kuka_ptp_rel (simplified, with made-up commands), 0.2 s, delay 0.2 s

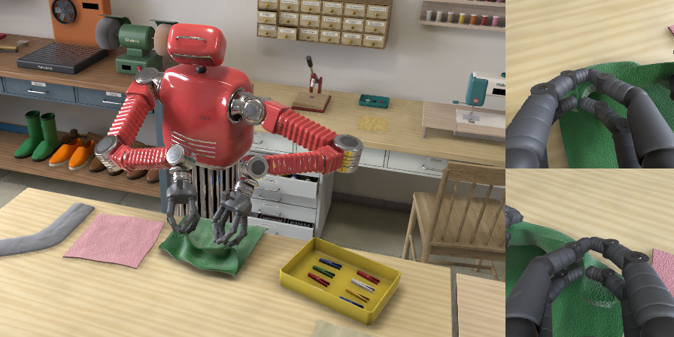R joints 69 -8 -75 91 22 -76 145, 532 257 99, 65 45 -62, 57 -82 0, 0, tips 18 -4 147, 18 5 148, -18 2 142, -18 -15 144. L joints 22 81 -18 128 59 -61 129, 509 382 96, 65 -8 -76, -13 -99 0, 0, tips 19 3 147, 18 -6 148, -18 -22 144, -18 -5 143. Torso joints 398. Camera 1613 1100 1074, -76 -43 -49, -50 87 2

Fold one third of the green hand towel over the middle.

R: PTP_REL {A1 -0.98, A2 0.52, A3 -1.77, A4 1.56, A5 -0.96, A6 -0.40, A7 1.78}
L: PTP_REL {A1 -2.19, A2 3.84, A3 -2.72, A4 1.51, A5 -3.22, A6 5.12, A7 4.14}
